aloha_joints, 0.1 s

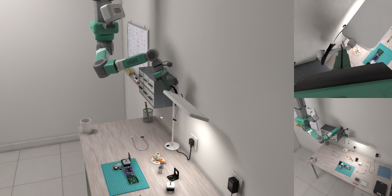R joints 21 77 -69 87 -111 83 13, 598 255 448, 31 34 -89, 74 -67 0, 2. Torso joints 285. Base. Camera 2054 -397 1008, -88 31 -36, 33 94 0
[0.362, 1.347, -1.212, 1.516, -1.936, 1.444, 0.220, 0.02, 0.285, 0.000, 0.000, 0.000]

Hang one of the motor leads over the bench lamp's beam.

[0.362, 1.345, -1.213, 1.516, -1.937, 1.443, 0.220, 0.12, 0.285, 0.000, 0.000, 0.000]
